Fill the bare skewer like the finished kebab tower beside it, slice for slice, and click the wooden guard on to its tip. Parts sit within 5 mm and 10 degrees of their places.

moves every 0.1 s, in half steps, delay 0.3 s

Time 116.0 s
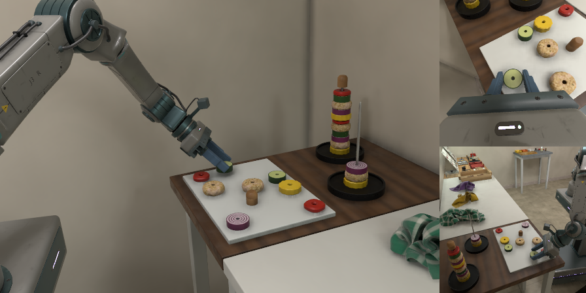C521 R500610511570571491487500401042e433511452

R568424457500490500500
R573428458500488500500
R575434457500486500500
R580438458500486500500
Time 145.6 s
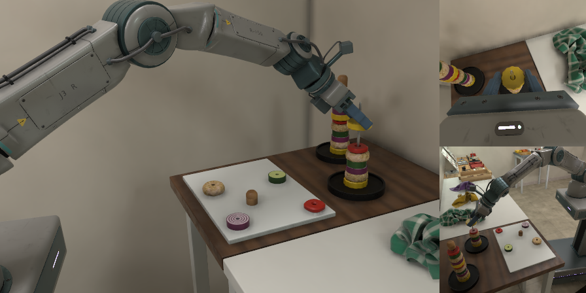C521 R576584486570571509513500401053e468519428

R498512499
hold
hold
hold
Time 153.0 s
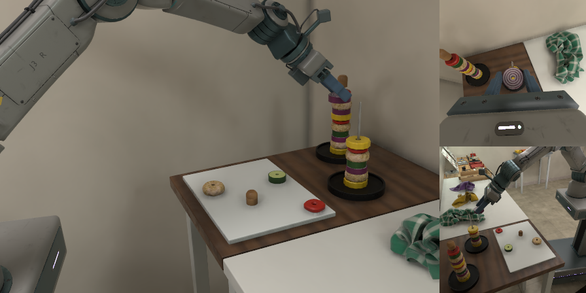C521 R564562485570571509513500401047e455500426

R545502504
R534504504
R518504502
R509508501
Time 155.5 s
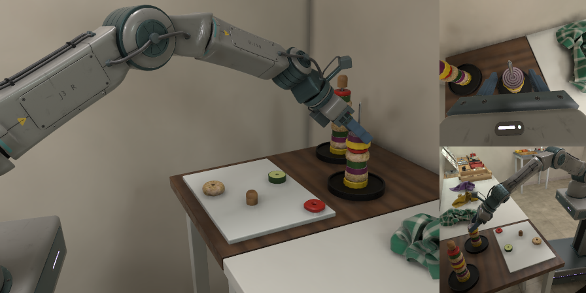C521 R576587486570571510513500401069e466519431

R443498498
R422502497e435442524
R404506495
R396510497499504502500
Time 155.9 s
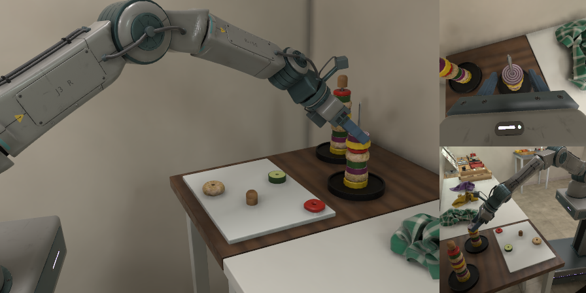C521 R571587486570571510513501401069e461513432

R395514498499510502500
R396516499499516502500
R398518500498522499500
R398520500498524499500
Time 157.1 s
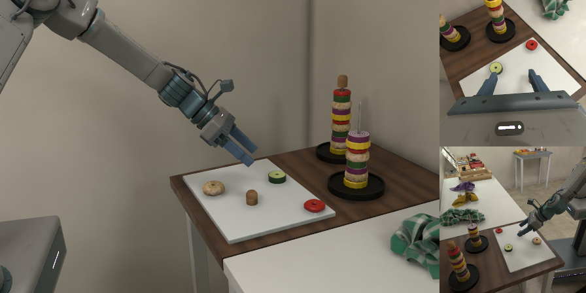C521 R508598485569571485478500402069e411502453

R460518502
R479510498
hold
R498502499
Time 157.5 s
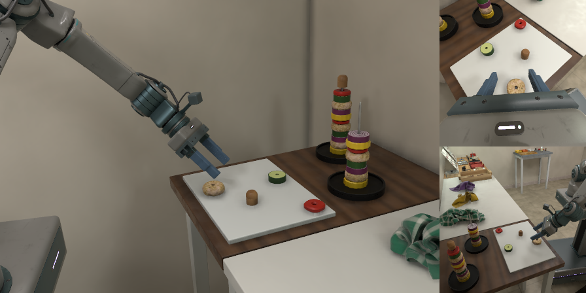C521 R493604486568571480471500404069e403504455

hold
R500500500
R502504501500500500497
R502512501
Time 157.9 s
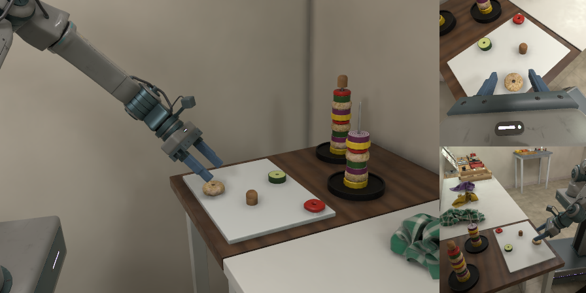C521 R491605485567571479471500404069e402504455

R500526500
R500542500500500500497
R500544500
R501534498500500500497
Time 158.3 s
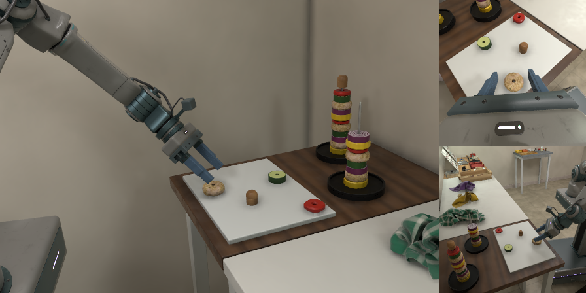C521 R491608486567571479471500404066e402506456

R500518500
R500506500500500500497
R500500500
R498498499500500500497
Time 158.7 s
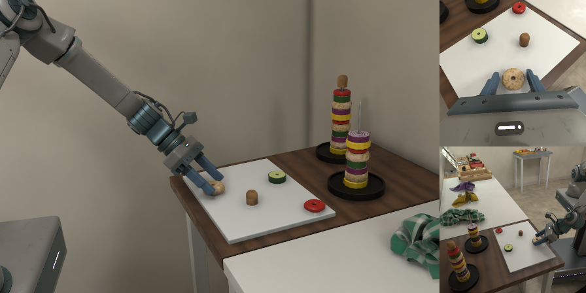C521 R492615486567571479470500404060e403511459

hold
R500500500500500500497
hold
R501500498500500500497
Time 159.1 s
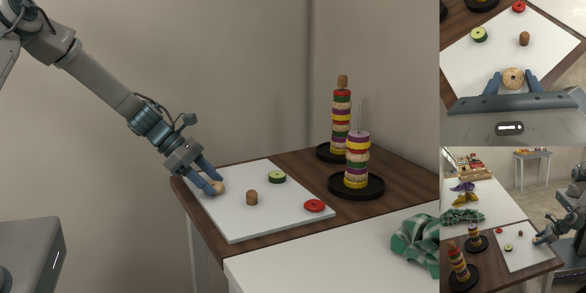C521 R491615486567571479470500404054e403511459

R501494498
R503484499
R510464500
R523442499
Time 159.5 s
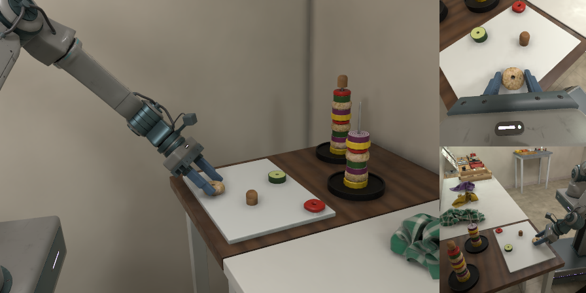C521 R491615486567571479470500404050e403511459

R539426495500498500500e519458472
R558420493500494500500
R572420494500488500500
R579424494500484500500
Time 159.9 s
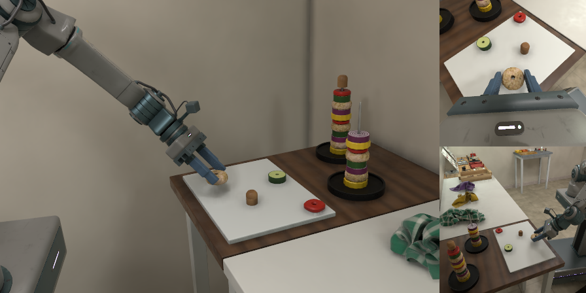C521 R496604485567571480471500404049e405504455

R584428494500480500500
R587432497500478500500
R590438496500476500500
R593442496500476500500
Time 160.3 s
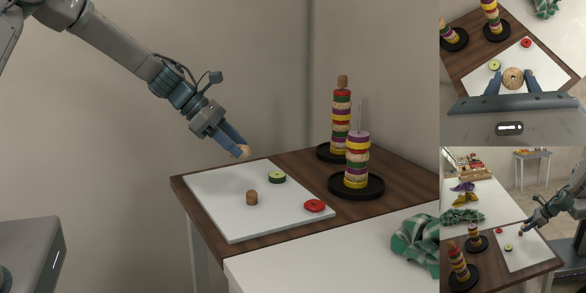C521 R512588484569571487482500402049e415496447

R593444496500476500500
R594446497501476498500
R598450499501478498500
R599454500500482500500
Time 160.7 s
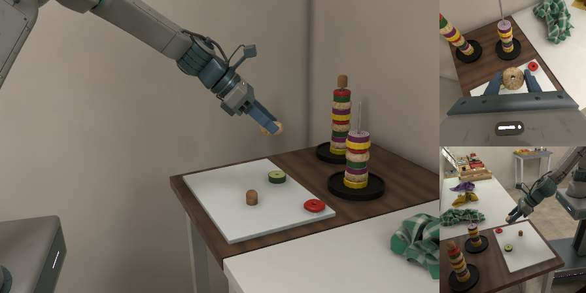C521 R531575484570571498498499400049e428491438

R597460501502486501500
R589468500
R571478502
R545488504
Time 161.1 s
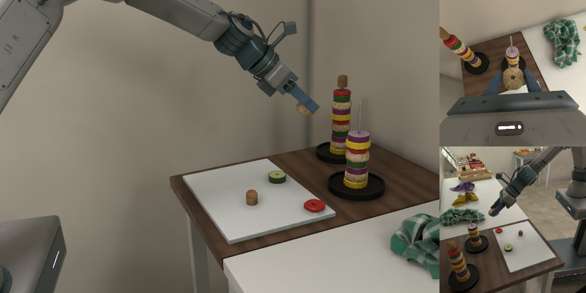C521 R552566484570571508512500401049e445493429

R524494504
hold
hold
R500500500
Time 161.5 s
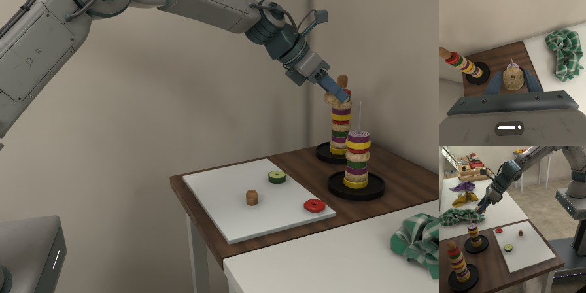C521 R563562484570571509513500401049e453499427

hold
R507500500
R518500502
R533500505
R549500507
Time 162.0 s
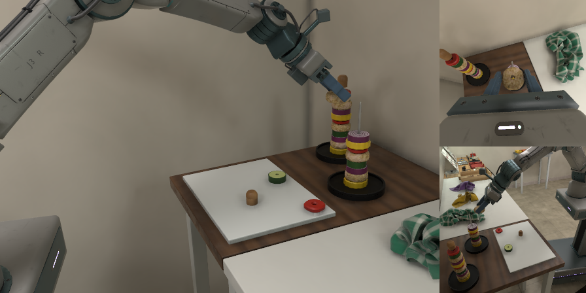C521 R563562484570571509513500401049e454500428

R552502506
R543502505
R527502504
R514504500
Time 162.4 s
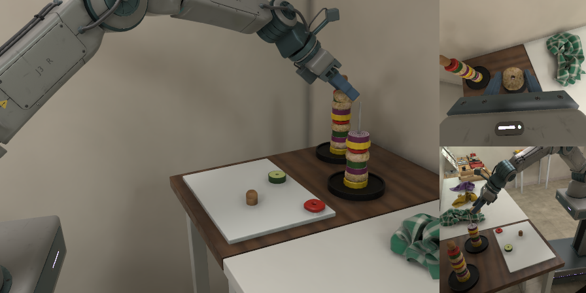C521 R571562486570571509513500401049e461508428

R506512499
R502518501
R499526502498498499500
R500534500
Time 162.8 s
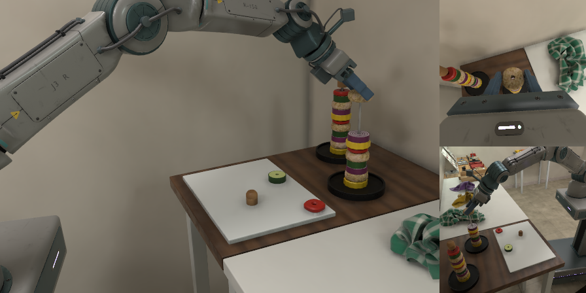C521 R576563486570571509513500401049e464513428

R498544499
R498554499e497514515
R500556500
R500550500
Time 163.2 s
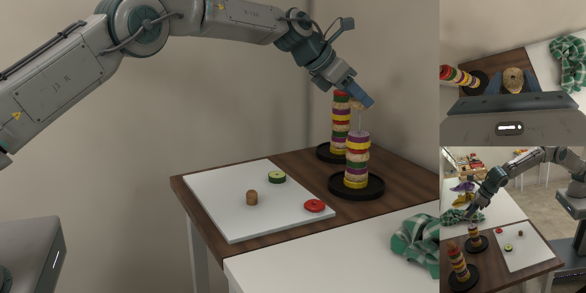C521 R576570486570571509514500401049e465515430

R501538498
R498524499
R500512500
hold
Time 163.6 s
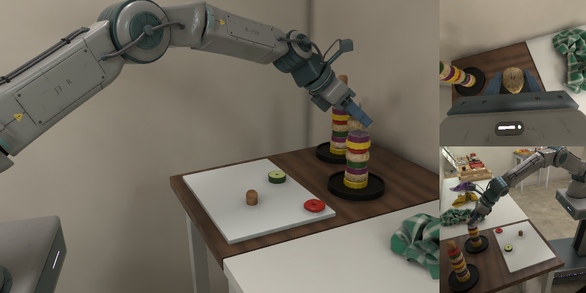C521 R576581486570571509514500401049e465518432

hold
R500502500500500500512
hold
hold
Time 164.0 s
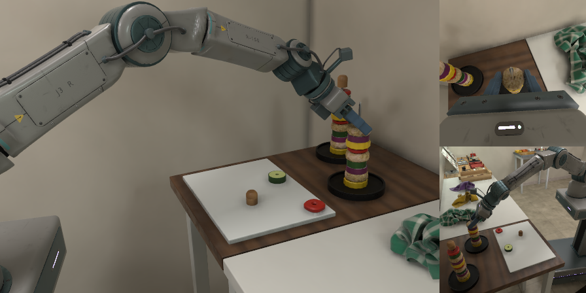C521 R576583486570570510514500401049e465519432

R499500497
R494496498
R487490498
R470478499
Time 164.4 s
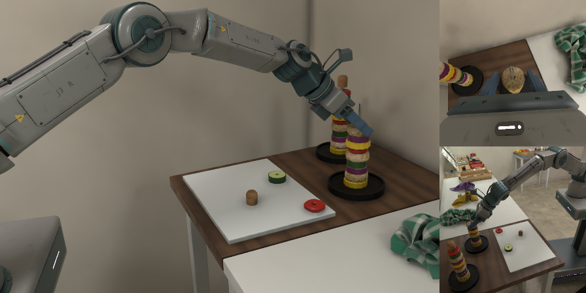C521 R576583486570570510514500401061e465519432

R449466497
R427460501502502501500
R408462507500506500500
R401478514499512502500
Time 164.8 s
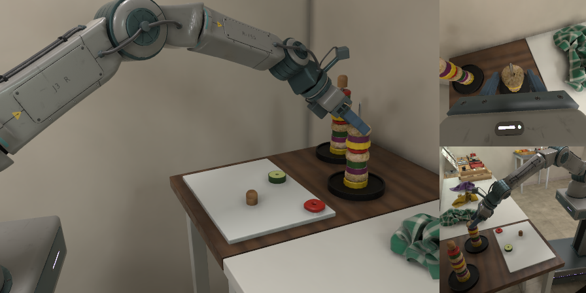C521 R572580486570570510514500401061e459511432

R398502522499518502500
R407530526500524500500
R421556531500526500500
R435576531498528499500e455550569
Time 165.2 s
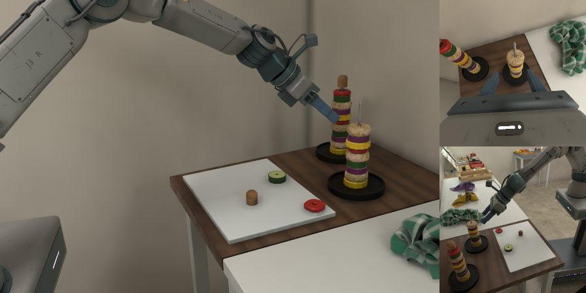C521 R553574488570571506508500400061e444500437

R449590525497526501500e466566567
R459590521500522500500
R471584514500518500500
R482566509500510500500
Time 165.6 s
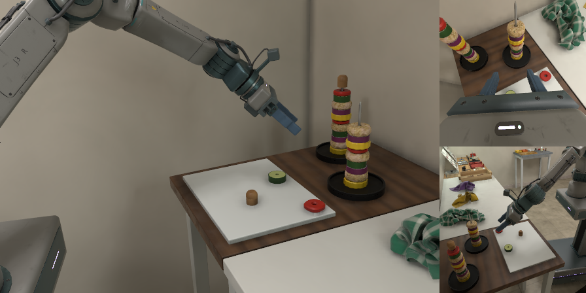C521 R537587494571570492489500401061e433508450

R488548507500504500500
R495524504
hold
R500502500
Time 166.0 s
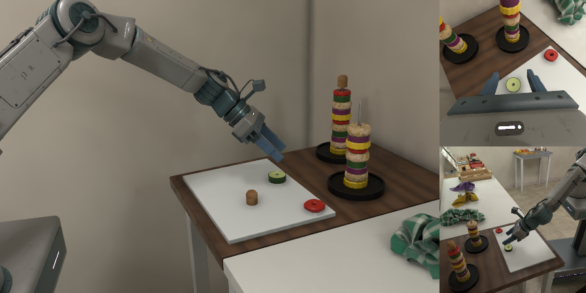C521 R531603497569571485479500402061e432518457

hold
hold
R500508500500500500497
R500518500
R500534500500500500497
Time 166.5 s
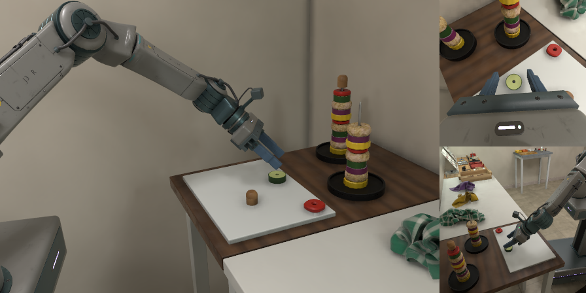C521 R531605497569571485479500402061e432519457

R500544500
R500540500500500500497
R500526500
R499512497500500500497
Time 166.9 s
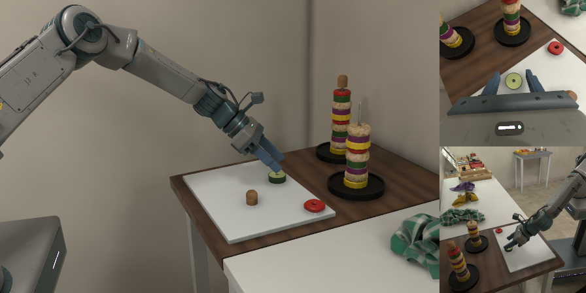C521 R531610497569571485479500402056e432523459

hold
R500500500500500500497
hold
R500500500500500500497
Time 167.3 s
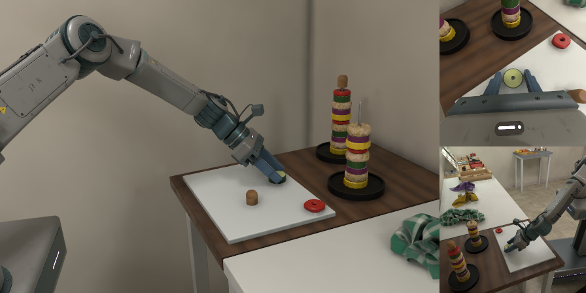C521 R531615497569571485479500402050e433526459

hold
R500498500500500500497
R500488500
R501474498
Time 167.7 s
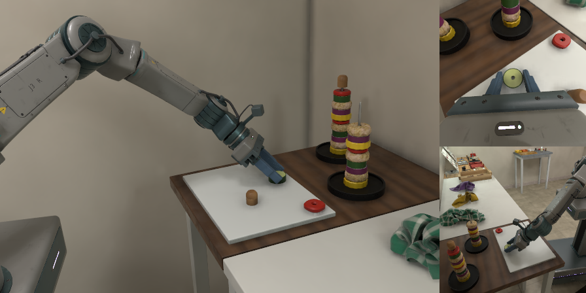C521 R531615497569571485479500402044e433526459

R506452495
R514434490500498500500
R525416485502492501500
R534408479500486500500
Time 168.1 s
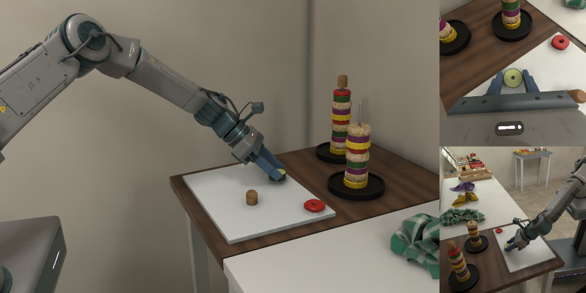C521 R531612497569571485479500402042e433522458

R541406475500480500500
R548410472499476502500
R552412473500474500500
R558416472500474500500e532452439
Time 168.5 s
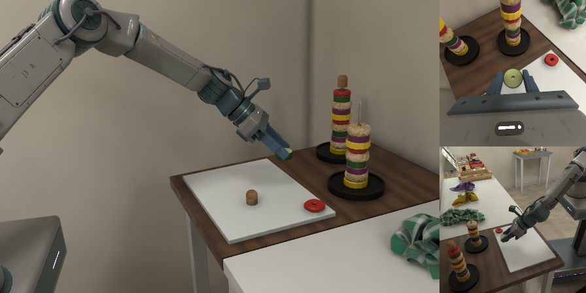C521 R537594494570570490486500401042e435509450

R561420474500476500500
R567424476500480500500
R568436479502486501500
R561452486502492501500
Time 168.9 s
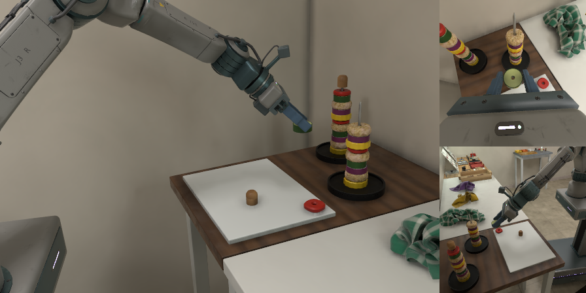C521 R548576488571571503504500400042e443499437

R545470494500496500500
R530484499
R514494500
hold
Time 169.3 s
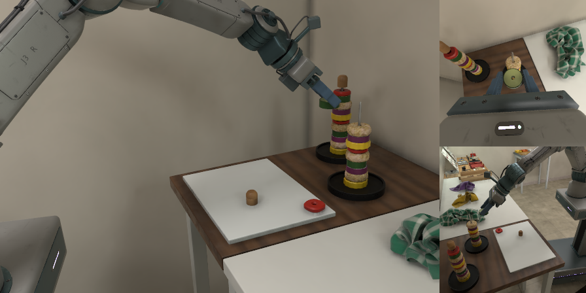C521 R561564484570571509513500401042e452499429

hold
R512500501
R525500503
R542500507
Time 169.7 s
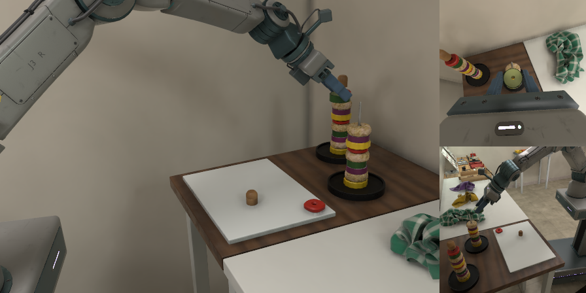C521 R564562484570571509513500401042e454500428

R548500508
R544502506
R534504504
R518504502
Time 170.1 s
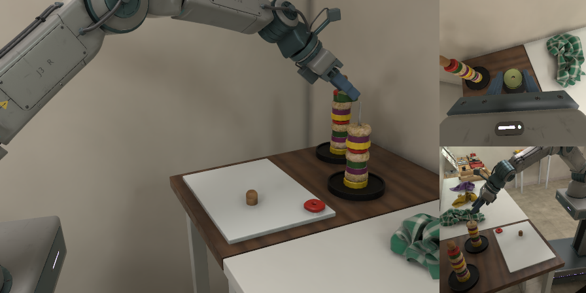C521 R571562486570571509513500401042e460507429

R507508500
R503514499
R501522498
R500532500
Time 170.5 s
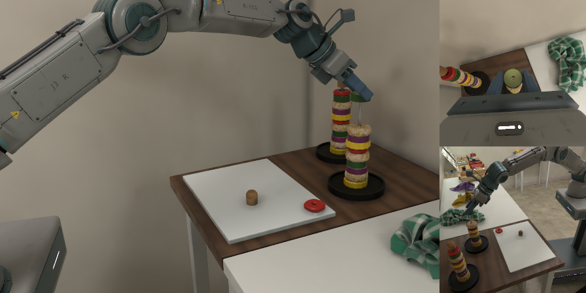C521 R576564486570571509513500401042e464513429

R500540500
R498548499
R500548500
R499536502
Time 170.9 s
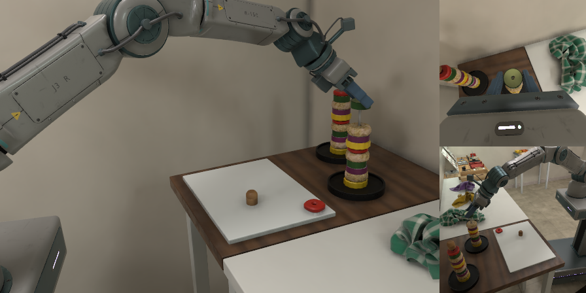C521 R576570486570571509513500401042e464515430

R500522500
R498510499
hold
hold
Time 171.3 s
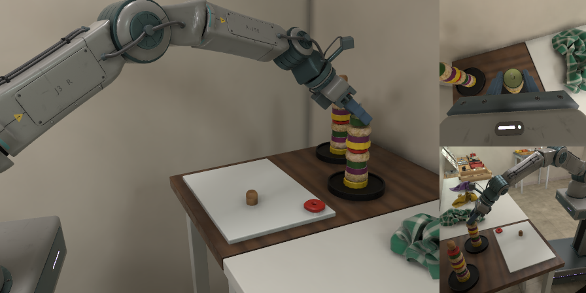C521 R576578486570571509513500401042e465517431

hold
R500500500500500500521
hold
hold
hold
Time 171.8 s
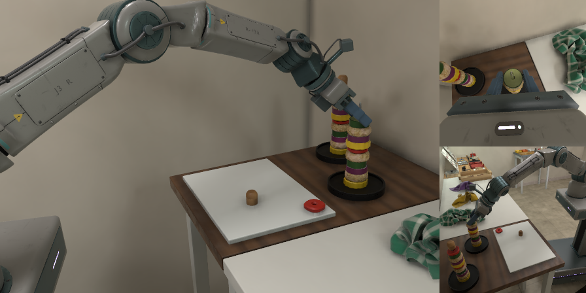C521 R576578486570571509513500401042e465517431

R494500498
R485498497
R470500491
R450504481
